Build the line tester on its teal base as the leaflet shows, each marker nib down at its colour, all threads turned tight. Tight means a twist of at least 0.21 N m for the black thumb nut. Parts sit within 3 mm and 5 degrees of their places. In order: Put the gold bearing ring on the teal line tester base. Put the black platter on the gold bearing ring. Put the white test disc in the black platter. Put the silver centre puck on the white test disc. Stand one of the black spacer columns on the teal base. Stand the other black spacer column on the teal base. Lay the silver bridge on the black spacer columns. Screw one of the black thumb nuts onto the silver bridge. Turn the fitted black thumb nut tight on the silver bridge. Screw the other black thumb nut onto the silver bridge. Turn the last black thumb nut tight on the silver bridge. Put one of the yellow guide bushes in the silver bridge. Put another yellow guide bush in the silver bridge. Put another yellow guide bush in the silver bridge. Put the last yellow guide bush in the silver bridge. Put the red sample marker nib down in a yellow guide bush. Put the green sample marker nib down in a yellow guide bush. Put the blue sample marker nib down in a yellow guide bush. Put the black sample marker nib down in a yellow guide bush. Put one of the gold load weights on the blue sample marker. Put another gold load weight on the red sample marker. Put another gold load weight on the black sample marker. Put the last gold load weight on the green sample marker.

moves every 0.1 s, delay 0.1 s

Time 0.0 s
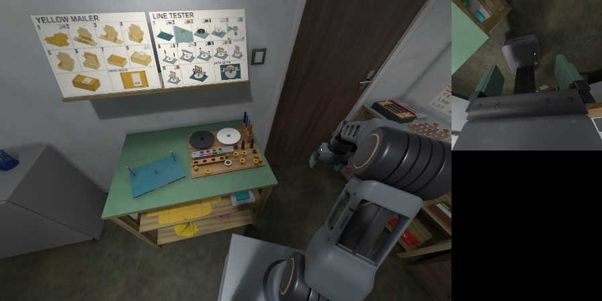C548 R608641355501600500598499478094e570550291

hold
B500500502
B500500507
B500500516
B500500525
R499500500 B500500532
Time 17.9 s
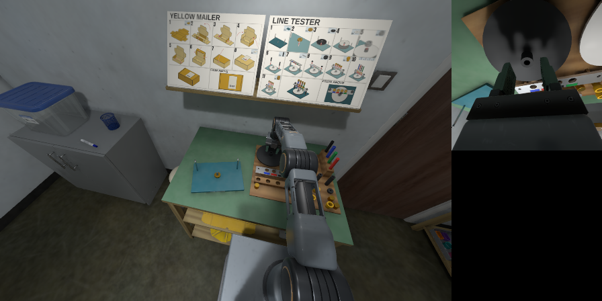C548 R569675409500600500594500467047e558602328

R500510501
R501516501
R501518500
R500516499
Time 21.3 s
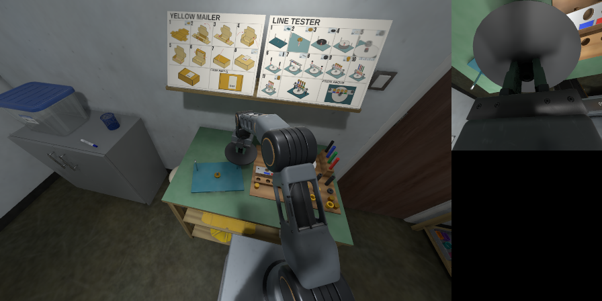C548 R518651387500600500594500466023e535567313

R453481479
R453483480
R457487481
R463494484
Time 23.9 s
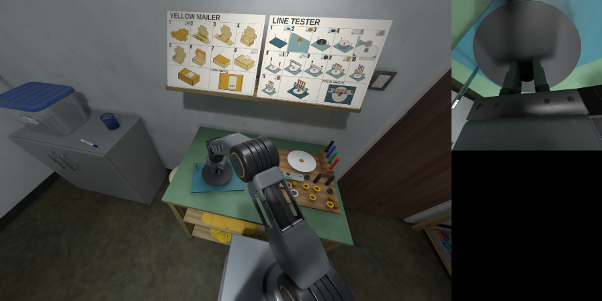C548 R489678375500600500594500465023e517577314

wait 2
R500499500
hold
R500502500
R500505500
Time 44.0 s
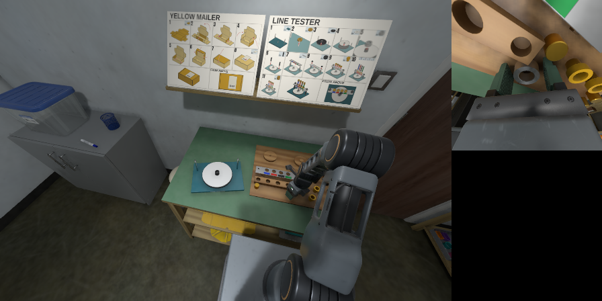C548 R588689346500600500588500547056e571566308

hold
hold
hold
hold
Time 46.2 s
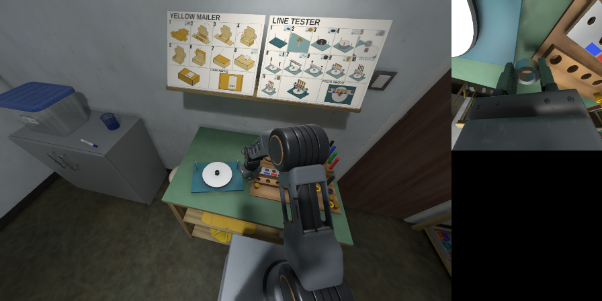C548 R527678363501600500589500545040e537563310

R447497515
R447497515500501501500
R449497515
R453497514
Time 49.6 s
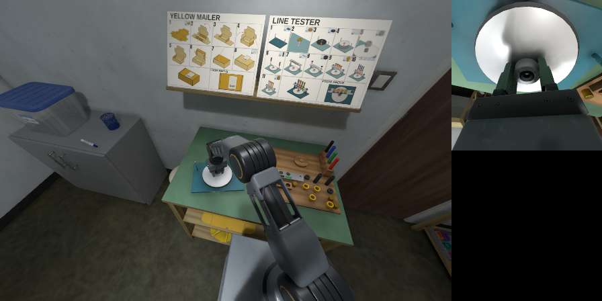C548 R488683375500600499590500543040e517580315

hold
hold
hold
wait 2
R500493500
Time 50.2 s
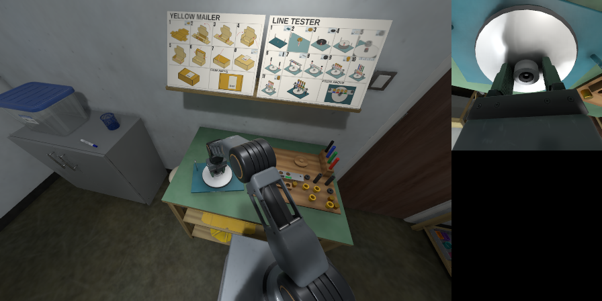C548 R488683375500600500590500543053e517580315

R501484500
R507474499
R515470498500500500485
R530476498
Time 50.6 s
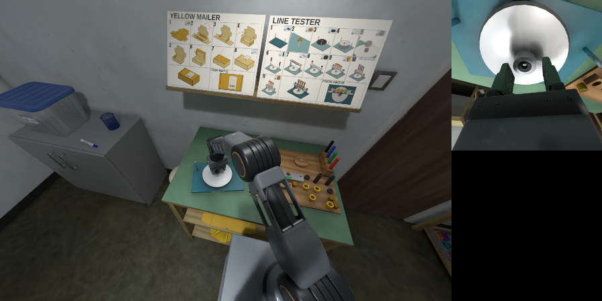C548 R490675375500600500590500543053e518576314

R543487496
R552495496
R554498496
R555499496500501500500
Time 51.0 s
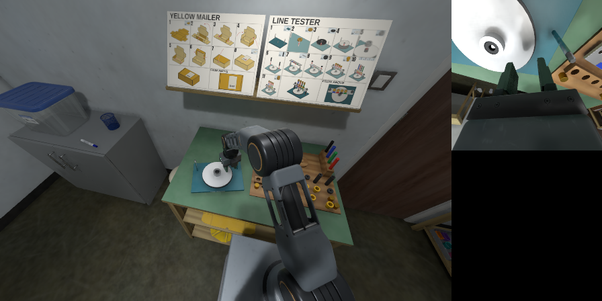C548 R508670374500600500590500543038e527567311

R556499495
R556499496
R556499496
R555499496
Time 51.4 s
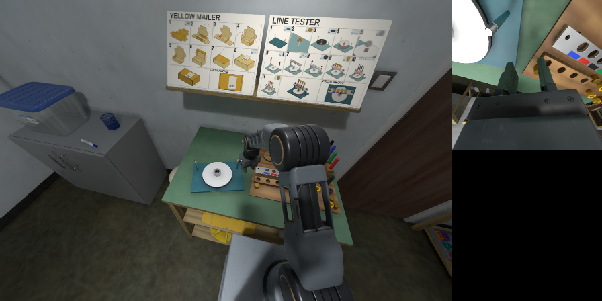C548 R532669372499600500591500542038e538563310

R555498495
R556498495500501500500
R555499496
R555499496
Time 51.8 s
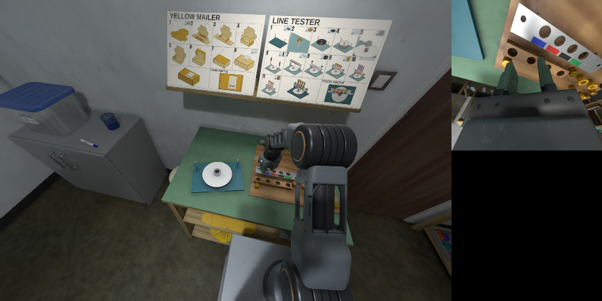C548 R556669370499600500591501542038e550561309

R556499496
R556499496
R555499496500501499500
R555499496
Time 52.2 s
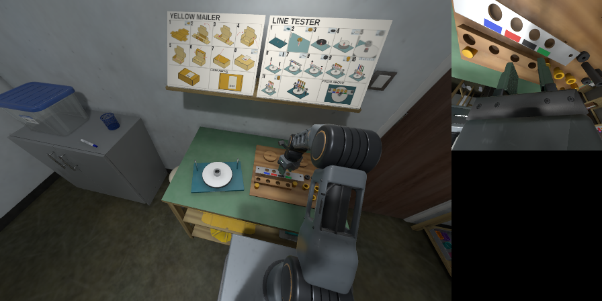C548 R579668368499600500591501541038e561561308

R555499496
R555499496
R556499496
R554499496
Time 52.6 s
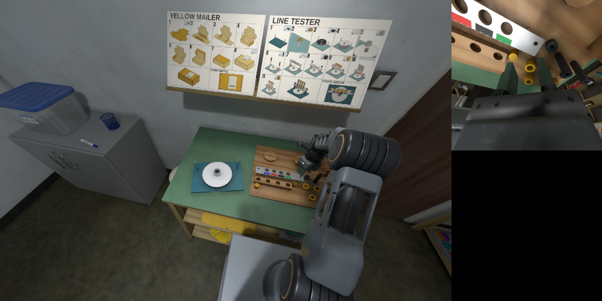C548 R603668366500600500591500541038e572565307

R550499496501501500500
R537499497
R524499498
R511499500
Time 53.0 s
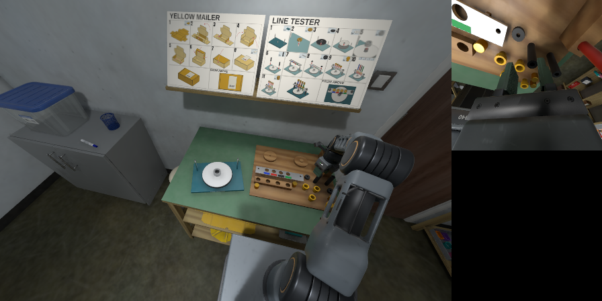C548 R621667364500600500592500540038e582570306

hold
hold
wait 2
R500504500
R500509500
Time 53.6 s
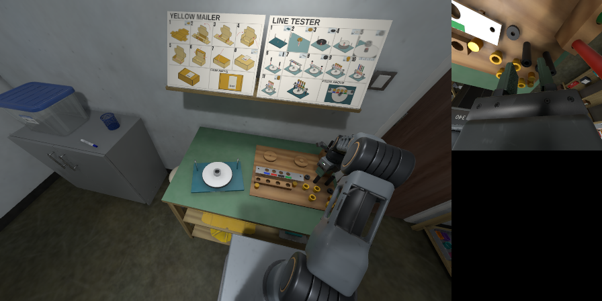C548 R623667364500600500592500540038e583571306

R500514500
R500516500
R500517499
R500516499
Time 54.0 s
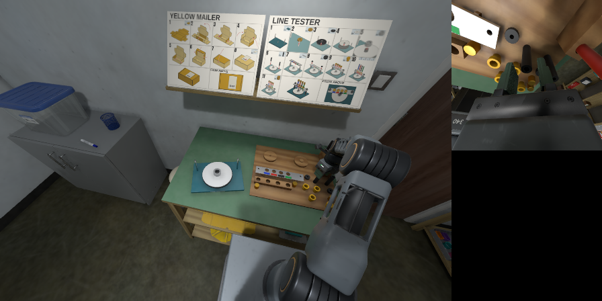C548 R623672364500600500592500540038e584573307

R500512500
R500508500
R500504500
hold
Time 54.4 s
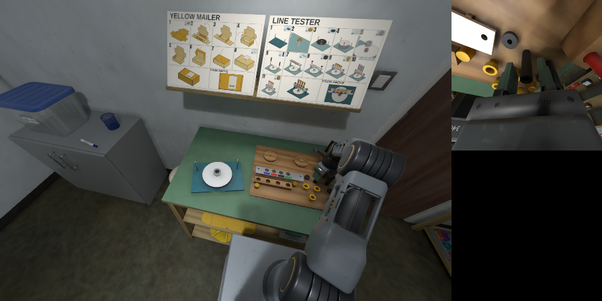C548 R623678364500600500592500540038e585576308

hold
R500500500500500500471
hold
hold
hold
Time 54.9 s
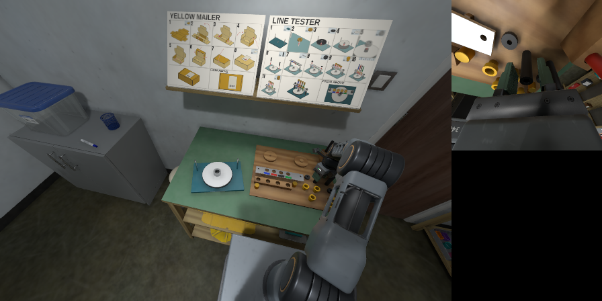C548 R623678364500600500592500540034e585576308

hold
hold
hold
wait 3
R500493500
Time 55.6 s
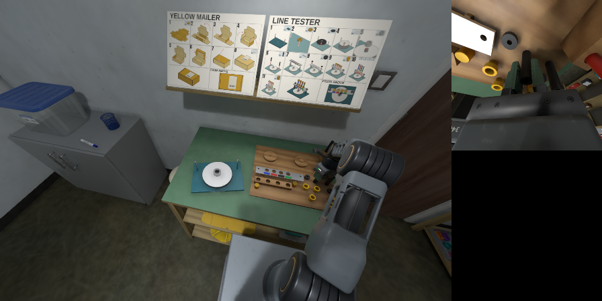C548 R623678364500600500592500540019e585576308

R499485500
R492475502
R483471504
R469475506
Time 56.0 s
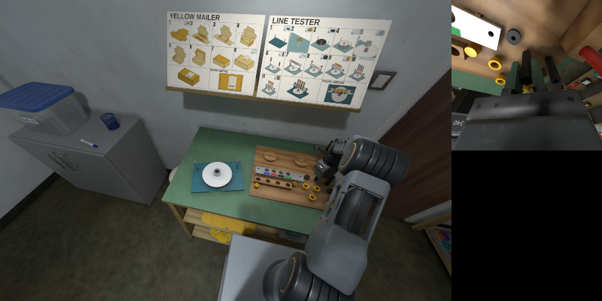C548 R621671365500600501592500540019e584573307

R458482508
R452486510
R450488510
R450489510
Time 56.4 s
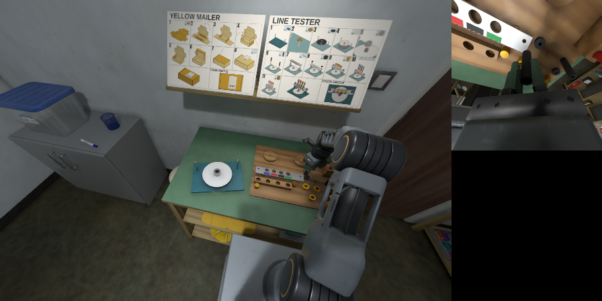C548 R603663368500600501592499540019e574565306

R450489510
R449489510499499500500
R449489510
R450489510
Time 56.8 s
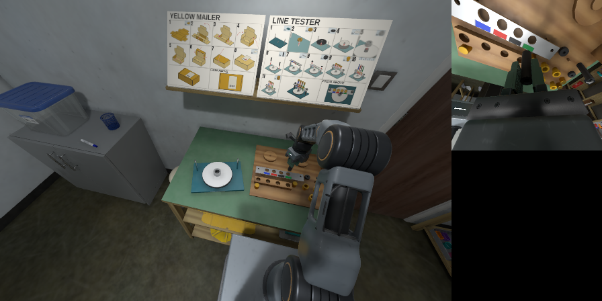C548 R582659373501600500591499541019e564560306

R450488510
R450489510
R450489510
R450489511
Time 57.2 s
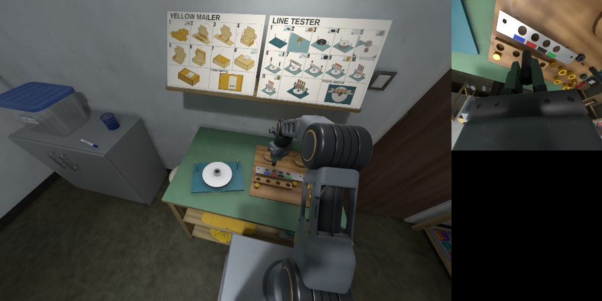C548 R560654377501600500591500541019e554558306

R450488511
R450489510
R449489510
R450489510
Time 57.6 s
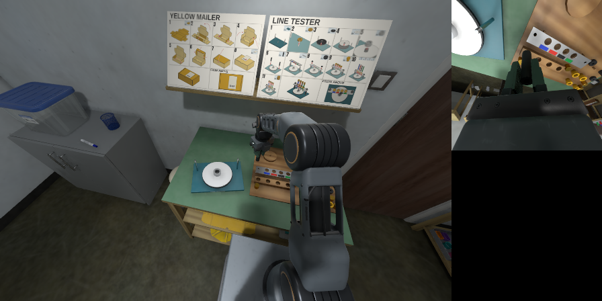C548 R539649381500600500591500541019e545559307

R451491510
R459496508
R469503506
R482508504
